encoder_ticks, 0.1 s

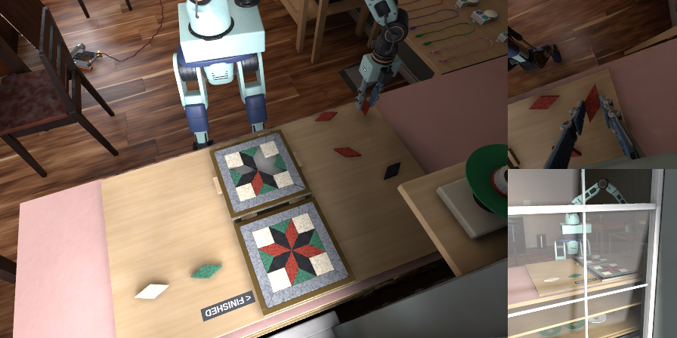R joints -57 50 5 91 -7 38 61, 295 475 73, 1 0 -100, -10 100 0, 33. Torso joints 385. Base. Camera 960 16 870, -51 5 -86, 16 99 -4
1398,2618,2109,3089,1967,2486,2737,33,385,0,0,2048

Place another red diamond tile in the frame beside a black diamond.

1450,2570,2114,3171,1965,2454,2693,23,385,0,0,2048
